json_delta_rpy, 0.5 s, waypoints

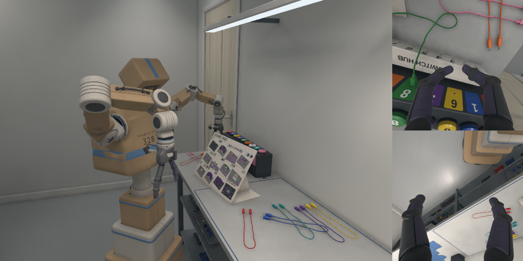R 338 -318 270, 0 0 -100, 0 100 0, 126, tips 0 -74 146, 0 74 147. L 204 677 131, 1 1 -100, -87 49 0, 17, tips 0 17 146, 0 -16 147. Base. Camera 777 -1081 699, -38 89 -25, 92 39 0

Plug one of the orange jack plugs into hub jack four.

{"right": {"position": {"x": 0.0, "y": 0.1, "z": -0.1}}, "left": {"position": {"x": -111.5, "y": 27.0, "z": -67.2}, "rotation": {"roll": -0.2, "pitch": 0.1, "yaw": 9.7}, "grip": 0.14, "thumb": {"thumb_x": 0.0, "thumb_y": -0.3, "thumb_z": 0.2}, "index": {"index_x": 0.0, "index_y": 0.3, "index_z": 0.2}}, "base": {"forward": -0.2, "left": 0.1, "turn_left": 0.0}}
